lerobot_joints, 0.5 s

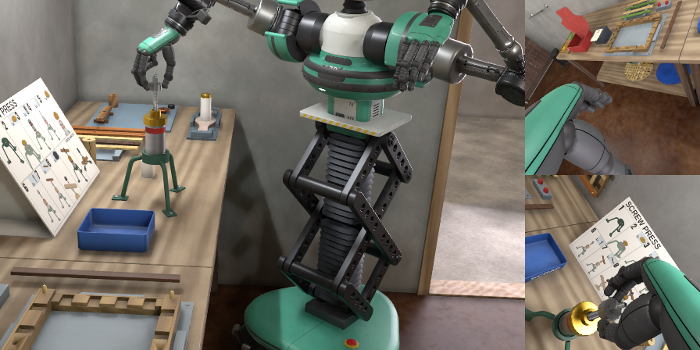R joints 124 39 -111 90 77 -76 74, 603 -183 1107, 0 0 -100, 93 -36 0, 30, tips 14 23 124, 24 69 125, 6 68 125, -10 43 56, -22 42 51. L joints 41 80 6 113 83 -98 22, 417 397 1198, 0 0 -100, -100 0 0, 96, tips 15 12 123, 21 -106 124, 4 -106 125, -13 -107 122, -28 -104 102. Torso joints 272. Base. Camera 1638 1009 1472, -73 -59 -35, -65 76 5
{"right_j1.pos": 124.4, "right_j2.pos": 38.6, "right_j3.pos": -110.9, "right_j4.pos": 90.5, "right_j5.pos": 76.9, "right_j6.pos": -75.9, "right_j7.pos": 73.7, "right_grip.pos": 32, "right_thumb_x.pos": 14.5, "right_thumb_y.pos": 23.3, "right_thumb_z.pos": 123.8, "right_index_x.pos": 23.7, "right_index_y.pos": 69.5, "right_index_z.pos": 124.9, "right_middle_x.pos": 5.9, "right_middle_y.pos": 67.8, "right_middle_z.pos": 125.4, "right_ring_x.pos": -10.1, "right_ring_y.pos": 42.6, "right_ring_z.pos": 55.9, "right_little_x.pos": -21.9, "right_little_y.pos": 42.0, "right_little_z.pos": 50.7, "left_j1.pos": 40.7, "left_j2.pos": 80.5, "left_j3.pos": 6.3, "left_j4.pos": 113.5, "left_j5.pos": 83.1, "left_j6.pos": -97.6, "left_j7.pos": 22.4, "left_grip.pos": 100, "left_thumb_x.pos": 15.0, "left_thumb_y.pos": 12.0, "left_thumb_z.pos": 123.1, "left_index_x.pos": 21.1, "left_index_y.pos": -105.7, "left_index_z.pos": 124.2, "left_middle_x.pos": 4.0, "left_middle_y.pos": -106.2, "left_middle_z.pos": 125.3, "left_ring_x.pos": -12.5, "left_ring_y.pos": -106.9, "left_ring_z.pos": 121.5, "left_little_x.pos": -28.1, "left_little_y.pos": -104.4, "left_little_z.pos": 102.2, "t1.pos": 272.0, "forward.pos": 0.0, "left.pos": 0.0, "turn_left.pos": 0.0}

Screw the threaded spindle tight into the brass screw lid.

{"right_j1.pos": 114.0, "right_j2.pos": 47.9, "right_j3.pos": -98.6, "right_j4.pos": 82.7, "right_j5.pos": 103.0, "right_j6.pos": -59.9, "right_j7.pos": -2.3, "right_grip.pos": 33, "right_thumb_x.pos": 14.4, "right_thumb_y.pos": 22.9, "right_thumb_z.pos": 123.8, "right_index_x.pos": 23.6, "right_index_y.pos": 69.6, "right_index_z.pos": 124.9, "right_middle_x.pos": 5.9, "right_middle_y.pos": 70.2, "right_middle_z.pos": 125.4, "right_ring_x.pos": -10.0, "right_ring_y.pos": 40.2, "right_ring_z.pos": 61.7, "right_little_x.pos": -21.0, "right_little_y.pos": 39.8, "right_little_z.pos": 55.9, "left_j1.pos": 40.4, "left_j2.pos": 80.4, "left_j3.pos": 6.3, "left_j4.pos": 113.4, "left_j5.pos": 82.9, "left_j6.pos": -97.5, "left_j7.pos": 22.3, "left_grip.pos": 100, "left_thumb_x.pos": 15.0, "left_thumb_y.pos": 12.0, "left_thumb_z.pos": 123.1, "left_index_x.pos": 21.1, "left_index_y.pos": -105.6, "left_index_z.pos": 124.2, "left_middle_x.pos": 3.9, "left_middle_y.pos": -106.2, "left_middle_z.pos": 125.3, "left_ring_x.pos": -12.6, "left_ring_y.pos": -106.9, "left_ring_z.pos": 121.5, "left_little_x.pos": -28.1, "left_little_y.pos": -104.4, "left_little_z.pos": 102.2, "t1.pos": 272.9, "forward.pos": 0.0, "left.pos": 0.0, "turn_left.pos": 0.0}
